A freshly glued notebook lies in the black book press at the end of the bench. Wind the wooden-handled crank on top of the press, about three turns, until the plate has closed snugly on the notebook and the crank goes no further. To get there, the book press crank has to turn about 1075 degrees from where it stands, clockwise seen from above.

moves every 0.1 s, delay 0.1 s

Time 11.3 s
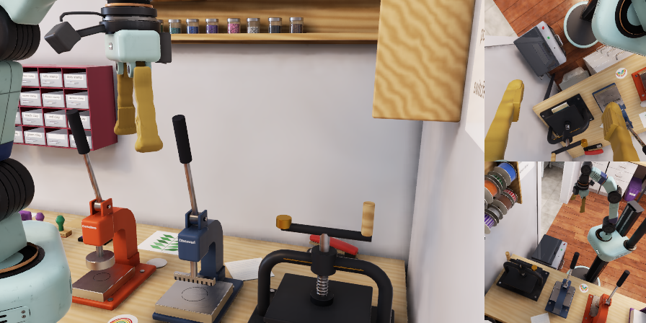C515 R470530390500600500454500589100e426497398

hold
R500503500
R500510500e499509500
R500518500e500518500
R500523500e499522500
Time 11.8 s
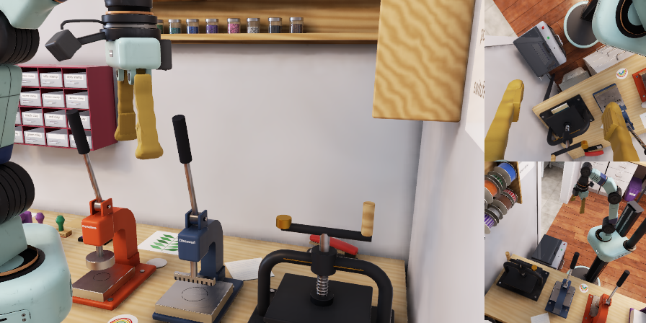C515 R470535390500600500454500589100e426500398

R500523500e499521500
R500519500e501521500
R500511500e503517499
hold
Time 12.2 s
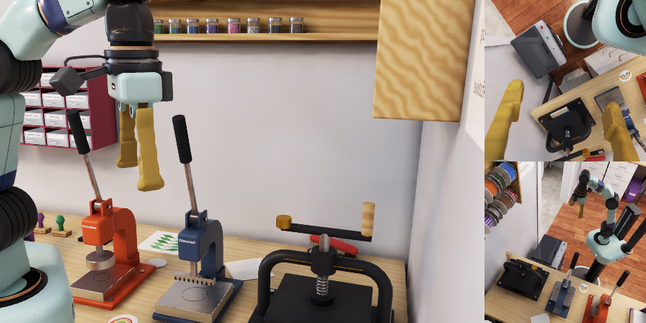C515 R470543390500600500454500589100e426509398

hold
hold
hold
hold
R501500500
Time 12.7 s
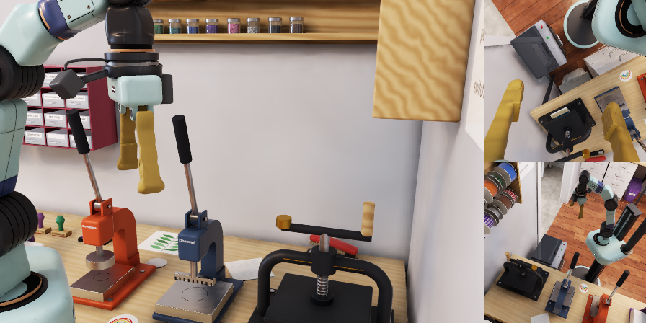C515 R470543390500600500454500589100e426509398

R505502499500498499500
R511505498499494497500
R519507498498490495500
R528510498496486493500
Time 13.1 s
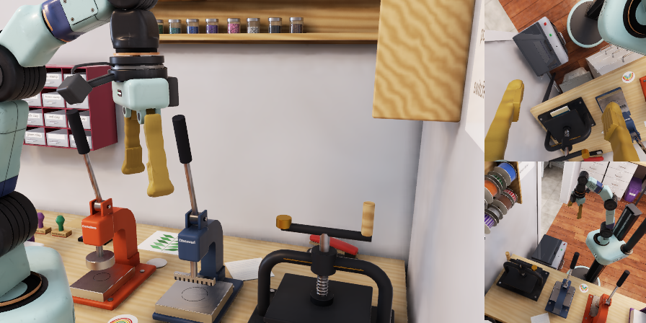C515 R474544389504600499447503585100e428510398

R536513498495482491500
R543515498494478489500
R549516499492475488500
R555517502489471486500
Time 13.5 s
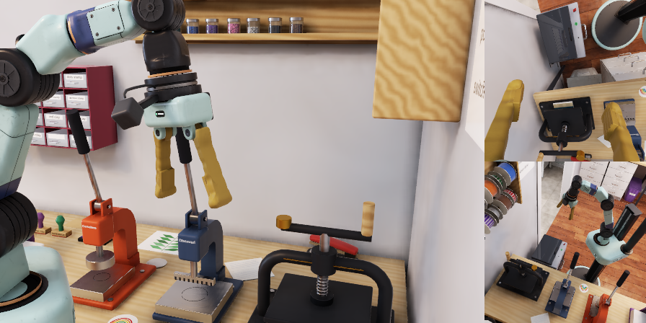C515 R495552388522597492422522559100e434511398

R559518505487468485500
R561518510485465484500
R562517515483463483500
R561516520481461482500
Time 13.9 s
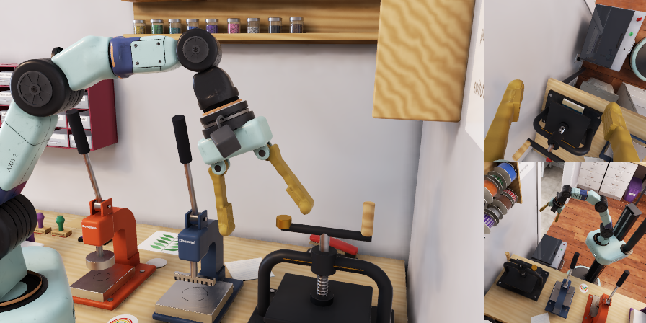C515 R518559392544589489412545513100e442515400

R559515526479460481500
R555513532478460480500
R550512538476461479500
R543511543476462479500
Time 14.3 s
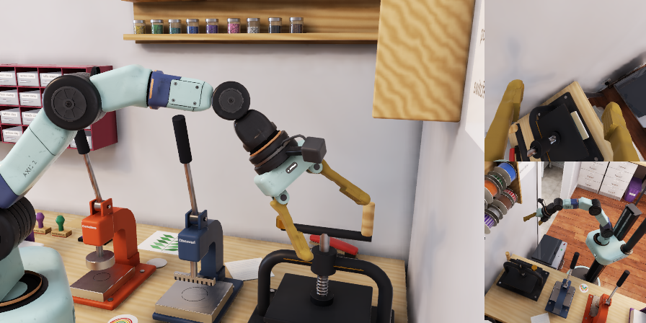C515 R541566404570571496438559448100e449520403

R535510547476464478500
R527508549476466477500
R519507550477469478500
R511506549479472478500
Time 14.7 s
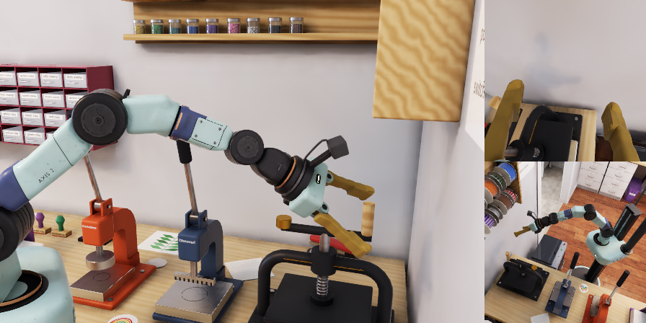C515 R554569424587548514490543410100e455526408

R505506548482475479500
R500505544484478480500
R496503539486481482500
R494503532489485484500
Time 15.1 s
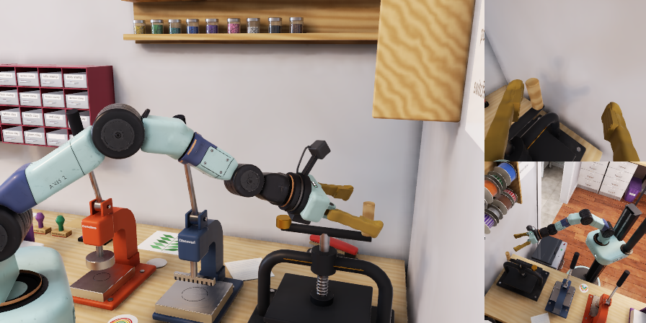C515 R555572443590528533530516406100e458531412

R493502526492488486500
R494502519494491490500
R496501512496494494500
R498500506498497496500
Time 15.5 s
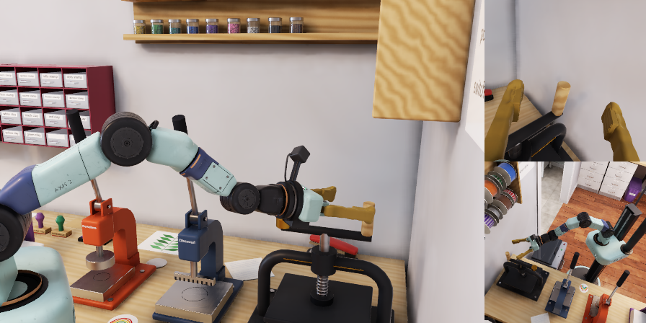C515 R553572452588518543544501410100e460534414

R499500502
hold
hold
R512505505500500500460
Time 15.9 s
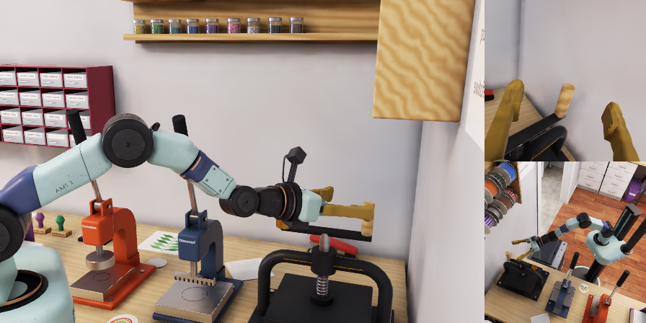C515 R553572452588517544544500410100e460535414

R524510510500499500460
R528511512500499501460
R525508510
R518504508500500500460
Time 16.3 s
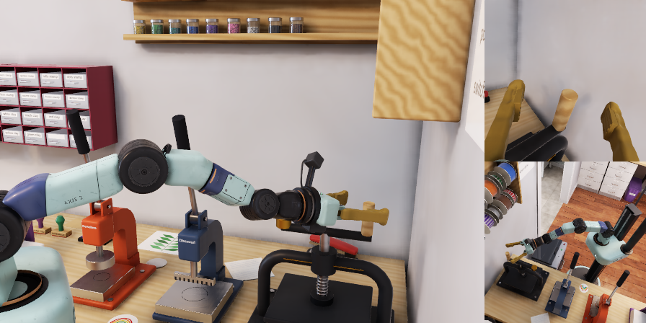C515 R563576457588518545546500411079e466549416

R512501504500500499460
R506499500500501499474
R503499498500501500500
hold
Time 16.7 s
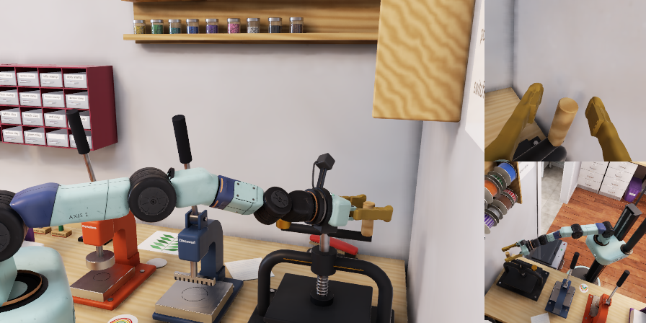C515 R567576458588517544545500411036e467557417

R500500500500500500481
R500500500
hold
hold
